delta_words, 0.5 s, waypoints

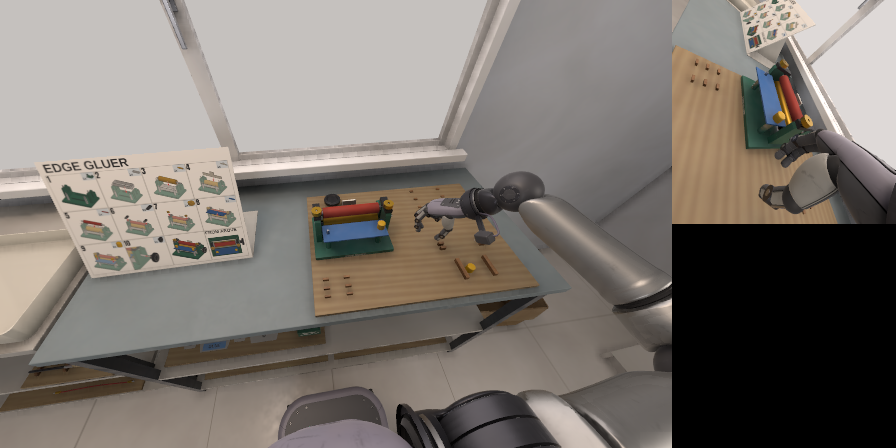R 230 430 353, -2 100 0, -75 -2 66, 33, tips 13 16 104, 20 62 105, 5 62 105, -9 34 55. Base. Head -8 49. Camera 1329, 0 75 66, 100 0 0

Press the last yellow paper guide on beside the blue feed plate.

R right 128 down 59 near 46 cw 41 tipright 1 close 1t500500499i500500500m500500500r500500500 B500500500
